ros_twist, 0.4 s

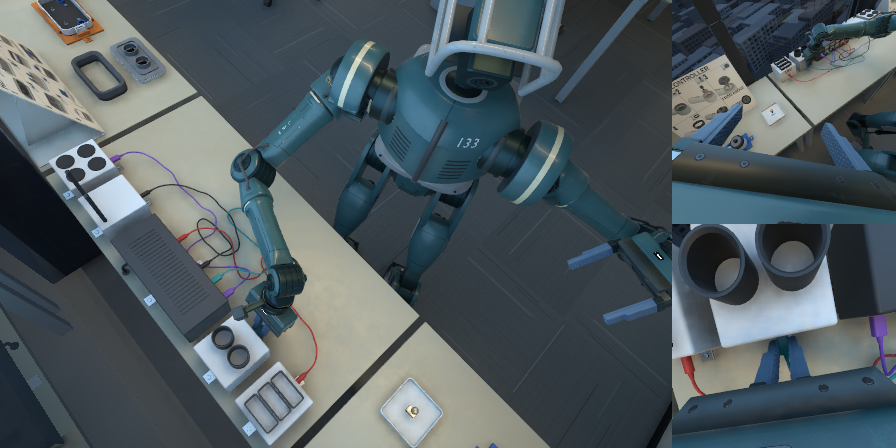R 573 -159 50, 32 -11 -94, -33 -94 0, 14. L 307 359 403, 57 -60 -56, -82 -45 -35, 110. Base. Camera 760 -4 1038, -46 -11 -88, -45 88 12

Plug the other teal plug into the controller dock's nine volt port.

right_twist: {linear: {x: 0.004, y: -0.003, z: -0.001}, angular: {x: 0.00, y: -0.01, z: 0.00}}
right_gripper: {position: 0.028}
left_twist: {linear: {x: 0.000, y: 0.000, z: 0.000}, angular: {x: 0.00, y: 0.00, z: 0.00}}
left_gripper: {position: 0.110}
cmd_vel: {linear: {x: -0.001, y: 0.000}, angular: {z: 0.000}}
